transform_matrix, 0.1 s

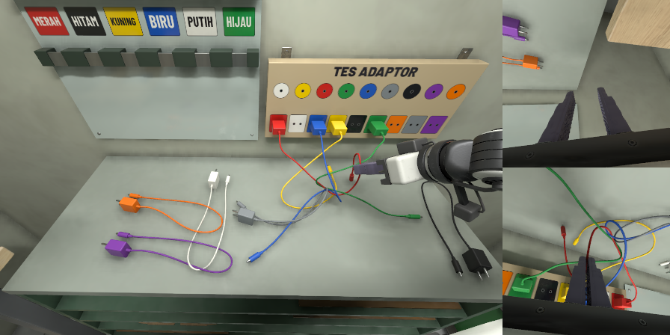R 445 -389 137, 70 3 -71, -4 100 1, 3. L 484 370 214, 70 2 -71, -4 100 0, 40. Base. Head -16 43. Camera 150 -23 501, 70 -20 -68, -28 -96 0
right matrix: -0.710 -0.037 0.703 0.445 -0.022 0.999 0.031 -0.389 -0.704 0.006 -0.710 0.137; gripper: 0.003
left matrix: -0.710 -0.035 0.703 0.484 -0.025 0.999 0.025 0.370 -0.704 0.000 -0.710 0.214; gripper: 0.040
base: 0.000 0.000 0.000
head: -0.279 0.752

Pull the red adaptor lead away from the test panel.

right matrix: -0.737 0.060 0.673 0.429 0.075 0.997 -0.007 -0.383 -0.671 0.045 -0.740 0.162; gripper: 0.004
left matrix: -0.710 -0.035 0.703 0.484 -0.025 0.999 0.024 0.369 -0.704 -0.001 -0.710 0.214
head: -0.277 0.750
